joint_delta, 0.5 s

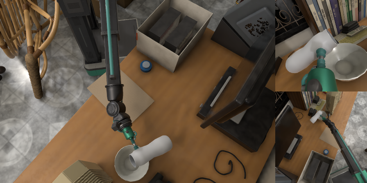R joints 93 77 189 206 119 -26 68, 75 -1032 135, 35 -94 0, -93 -34 -16, 0. Torso joints 598. Camera 67 -1112 975, 5 37 -93, 99 -14 0

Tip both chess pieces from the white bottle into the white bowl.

R502498500500503504529500
